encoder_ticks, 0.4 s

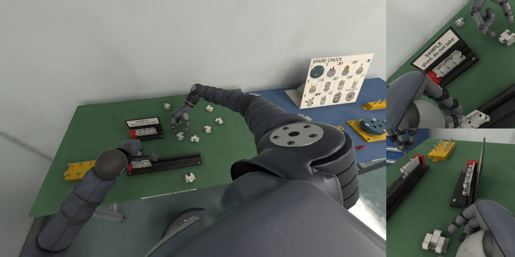R joints 47 44 -60 53 119 -78 -55, 502 -276 29, -49 32 -81, 54 84 1, 25, tips 15 19 124, 15 74 126, 6 44 74, -10 40 66, -21 40 59. L joints 37 17 -63 116 16 -87 41, 441 -33 109, 4 3 -100, -87 50 -2, 0, tips 15 -39 125, 24 -51 126, 7 -55 126, -10 -41 59, -21 -41 53. Torso joints 767. Base. Head -39 54. Camera 108 -47 650, 46 -37 -81, -63 -78 0
2587,2547,1362,2653,3403,1161,1423,25,15,19,124,15,74,126,6,44,74,-10,40,66,-21,40,59,2464,2245,1329,3371,2226,1064,2513,0,15,-39,125,24,-51,126,7,-55,126,-10,-41,59,-21,-41,53,767,0,0,2048,1606,2658

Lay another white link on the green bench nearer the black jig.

2567,2543,1364,2660,3400,1179,1418,15,15,24,124,15,65,126,7,44,74,-10,40,66,-22,40,58,2442,2261,1320,3369,2206,1094,2516,0,16,-46,123,23,-48,125,6,-50,124,-10,-41,59,-21,-41,53,767,0,0,2048,1608,2658
